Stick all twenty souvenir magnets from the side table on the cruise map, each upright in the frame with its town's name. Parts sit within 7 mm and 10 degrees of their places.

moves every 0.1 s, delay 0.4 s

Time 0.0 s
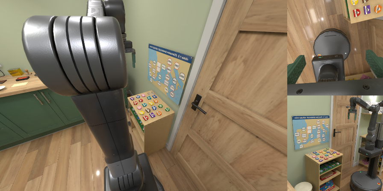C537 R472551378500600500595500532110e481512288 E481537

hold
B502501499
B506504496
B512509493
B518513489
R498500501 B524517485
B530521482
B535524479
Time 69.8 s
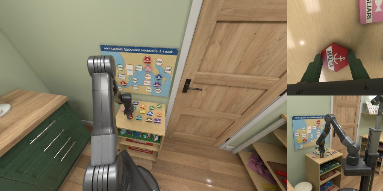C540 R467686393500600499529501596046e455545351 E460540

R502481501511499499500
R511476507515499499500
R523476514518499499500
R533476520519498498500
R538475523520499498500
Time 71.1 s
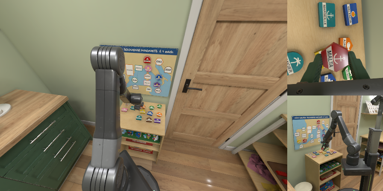C540 R495663412506581559523441578046e470534340 E460540

R530484520519501494500
R532484517520500494500
R535485515520500494500
R536486513519499495500
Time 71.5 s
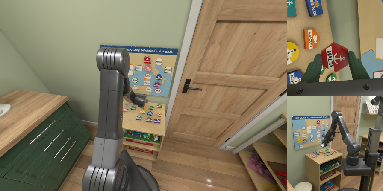C540 R504657422515564576518423561046e475537342 E460540

R535487511519499495500
R534487510520499494500
R529488511520499494500
R523490512519499495500
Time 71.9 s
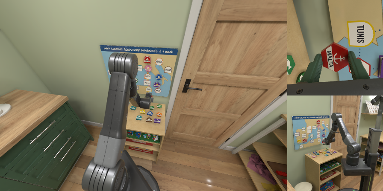C540 R521650430519535592510406534046e485544348 E460540

R514494513516500496500
R506498514512500497510
R502499509507500498507
hold
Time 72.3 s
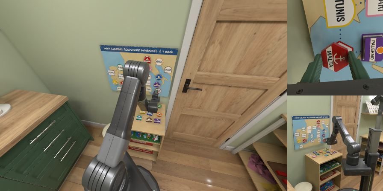C540 R532646435519510598503401510046e495556354 E460540

hold
hold
hold
hold
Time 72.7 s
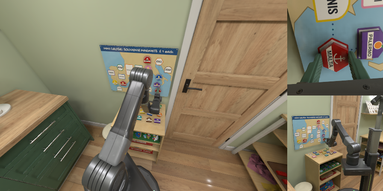C540 R535645439519495598499400495056e497563358 E460540

hold
R499499501497499500500
R500499503494499501500
R501499502495500501500
R500499501
R500501502499500500500
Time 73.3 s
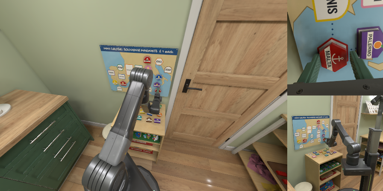C540 R535645440519496598499400497053e497562358 E460540

R500501502499500500508
R500501501
hold
hold
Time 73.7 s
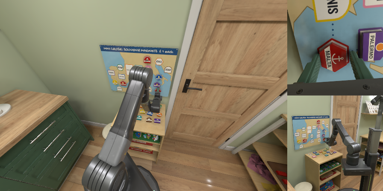C540 R535645441519501598500400501053e497560357 E460540

hold
hold
hold
hold
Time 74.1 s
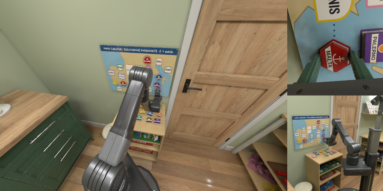C540 R535645441519502598500400502061e497560357 E460540

R498499490497503501500
R496500482492505502500
R491502478488506503500
R488507478485507504497
R484512477484506505500
R481514477483505506500
R479516477482505506500
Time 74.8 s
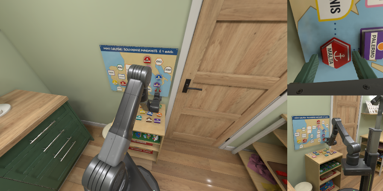C540 R534646436524513596503401512061e493554354 E460540

R477517477481504507500
R475519476481502508500
R475518476482500508500
R474518477482498508500
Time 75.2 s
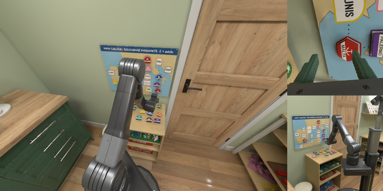C540 R527651427530534589512406532058e484544348 E460540

R475518477482497509500
R476518478483495508500
R477517478483493507500
R478516479482493506500
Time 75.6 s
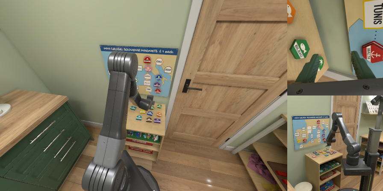C540 R517659417526560576522420556058e478538343 E460540

R479514479482494505500
R479513480482495504500
R480512480481496503500
R481512481481497502500
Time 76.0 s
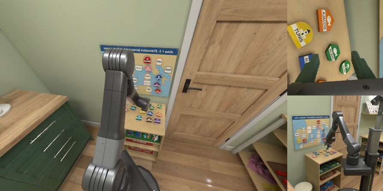C540 R507667408513580559525440576058e476536341 E460540

R481512481481497502500
R482511480481498502500
R484509481482499502500
R487508484484499502500
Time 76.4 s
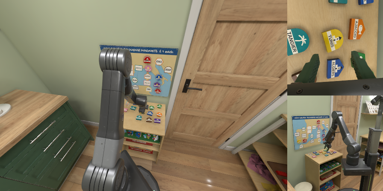C540 R499673400505593535522464591058e473536342 E460540

R490506488488499502500
R494503493493500502500
R497501496
hold
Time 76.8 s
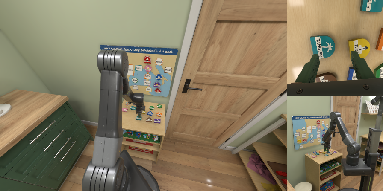C540 R491678391502600506520493598058e470539346 E460540

hold
R500507500
R500514500
R500516499
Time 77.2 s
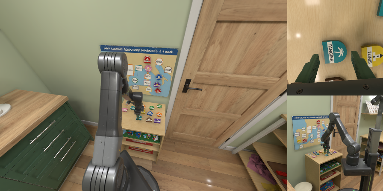C540 R489679389500600500520500598058e469541347 E460540

R500512499
R500506499
hold
hold
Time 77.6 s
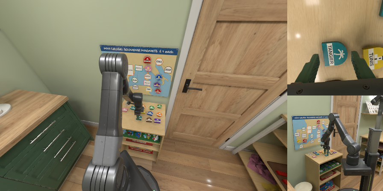C540 R489683389500600500520500598058e470544350 E460540

R500499499500500500460
R500499499500500500460
R500499499500500500460
R500499499500500500460
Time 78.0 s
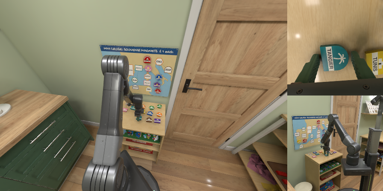C540 R489686389500600500520500598058e470545351 E460540

R500499499500500500490
R500499499500500500490
R500499499500500500490
hold
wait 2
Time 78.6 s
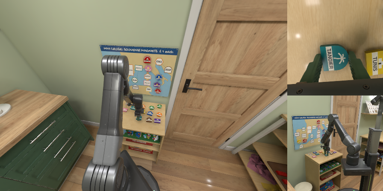C540 R490686389500600500520500598046e470545351 E460540

hold
R499491499505499500500
R499482500510499500500
R500478506515499499500
R500480513518499499500
R498482520520499499500
R496483524520499499500
R492485527520499499500
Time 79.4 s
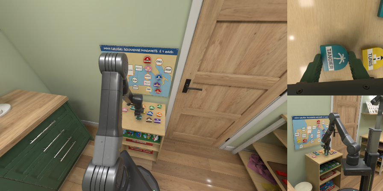C540 R489679392500599516518484597046e470539346 E460540

R488485530520499499500
R482486532519500498500
R477486534519500497500
R470487535520500496500
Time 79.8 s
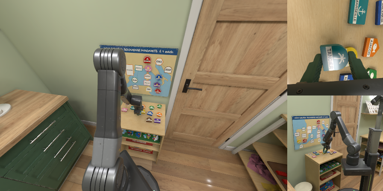C540 R488673401501591541517460590046e468536342 E460540

R466486537520501496500
R462486537519501496500
R459485536519501496500
R457485535519501496500
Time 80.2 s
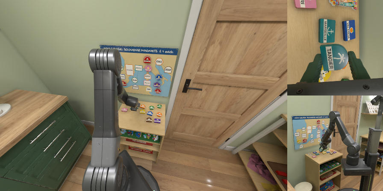C540 R478668416504576565514435575047e462537344 E460540

R456484534520501496500
R456485533520501496500
R456485531519501496500
R460485530519502496500
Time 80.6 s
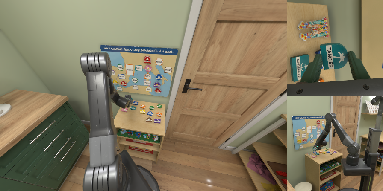C540 R459661434510551585510414550047e449543348 E460540

R464485528520502496500
R470486525520502495500
R478488522519501495500
R489493520516501496500
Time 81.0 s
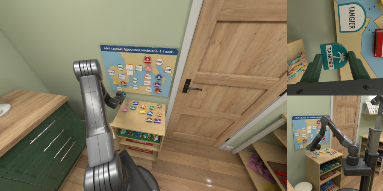C540 R442655447515525596506403524047e435553353 E460540

R499497516512501498510
R502499509507501499507
hold
hold
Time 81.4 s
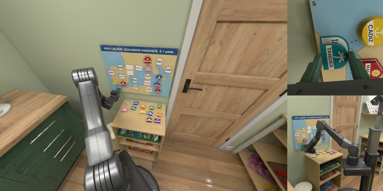C540 R434652457518499598500400499047e427565359 E460540

hold
hold
hold
hold
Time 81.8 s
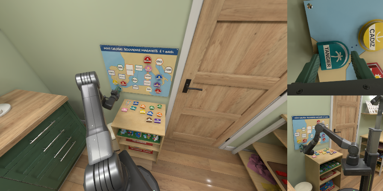C540 R434651459519495598499400495054e426569361 E460540

hold
R501499500497500500500
R501499502494500501500
R501498502495500501500
R500498502
R500500502499500500500
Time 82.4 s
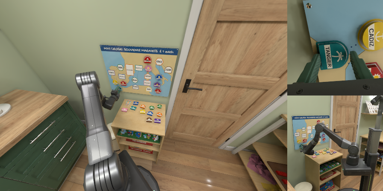C540 R434652459519497598499400497054e427569361 E460540

R500501502500500500508
R501501500500500500500
R500500499
hold
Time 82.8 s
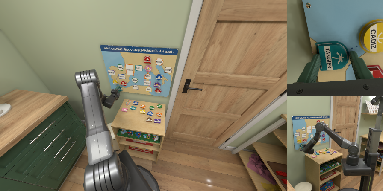C540 R435652461519502598500400502054e428567360 E460540

hold
hold
R498499490497498500500
R498499481493497501500
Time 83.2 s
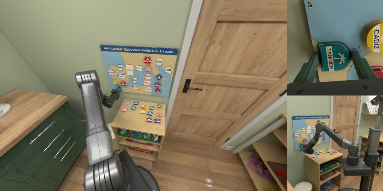C540 R435652461519502598500400502062e428567361 E460540

R503501476489496502500
R511506474486496502496
R519510472484496502500
R524512470483496502500
R530514468482496503500
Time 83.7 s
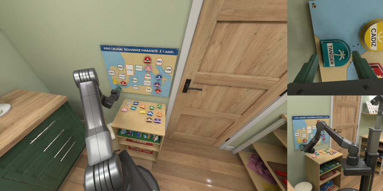C540 R435653453514514598502401514062e429561357 E460540

R534516466481497503500
R538516465480498502500
R540516464480499502500
R542516463480499502500
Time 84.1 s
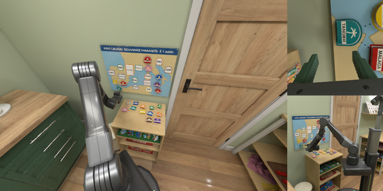C540 R445658442508536593503407535058e438550352 E460540

R543515463481499502500
R544514463481500502500
R544514463480500501500
R543512464481500501500
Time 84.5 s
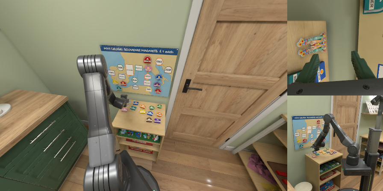C540 R461665427504561579505421561058e450542348 E460540

R542510465482500501500
R542510466482500501500
R542509466481501501500
R540508467480501500500
